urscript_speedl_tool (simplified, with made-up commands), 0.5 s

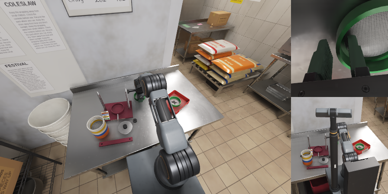R -46 719 611, 0 100 0, -15 0 99, 26. Base. Head -18 48. Camera 747, 0 75 66, 100 0 0

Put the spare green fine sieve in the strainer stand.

speedl(in_tool([0.000, 0.000, -0.001, 0.00, 0.00, 0.00]), a=5)
rq_move(255)
set_base([0.000, 0.000, 0.000])
set_head([0.00, 0.00])
